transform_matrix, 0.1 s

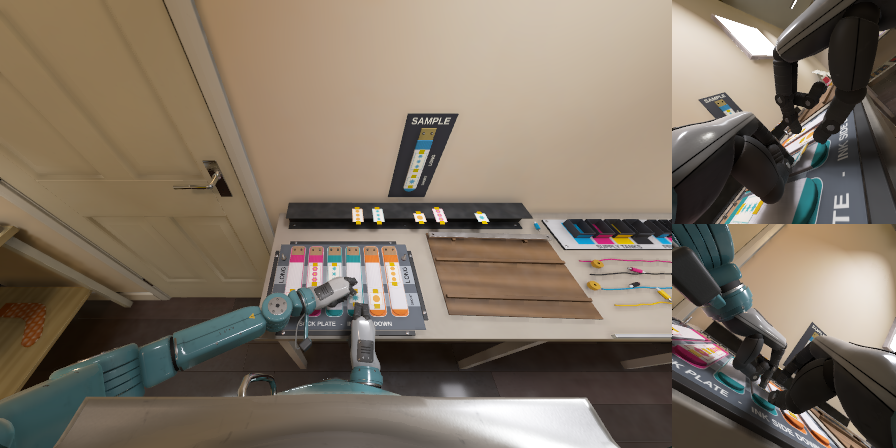R 308 -53 40, 77 0 -64, 64 -12 76, 5, tips 15 32 125, 16 61 126, 6 43 74. L 368 -45 17, 30 -52 -80, -40 70 -60, 0, tips 21 -44 80, 17 -50 125, 6 -44 75. Base. Head 0 50. Camera 109 1 628, 64 0 -77, 0 -100 0
right matrix: 0.075 0.637 0.767 0.308 0.993 -0.120 0.002 -0.053 0.093 0.761 -0.642 0.040; gripper: 0.005; thumb: 0.015 0.032 0.125; index: 0.016 0.061 0.126; middle: 0.006 0.043 0.074
left matrix: -0.869 -0.397 0.296 0.368 -0.495 0.698 -0.518 -0.045 -0.001 -0.597 -0.802 0.017; gripper: 0.000; thumb: 0.021 -0.044 0.080; index: 0.017 -0.050 0.125; middle: 0.006 -0.044 0.075
base: 0.000 0.000 0.000
head: 0.001 0.872

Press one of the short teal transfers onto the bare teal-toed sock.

right matrix: 0.076 0.638 0.766 0.310 0.993 -0.120 0.002 -0.054 0.094 0.760 -0.643 0.040; gripper: 0.006; index: 0.016 0.062 0.126; middle: 0.006 0.043 0.075
left matrix: -0.868 -0.401 0.294 0.370 -0.497 0.703 -0.508 -0.045 -0.003 -0.587 -0.809 0.009; thumb: 0.021 -0.045 0.080; index: 0.016 -0.053 0.125
head: 0.000 0.871
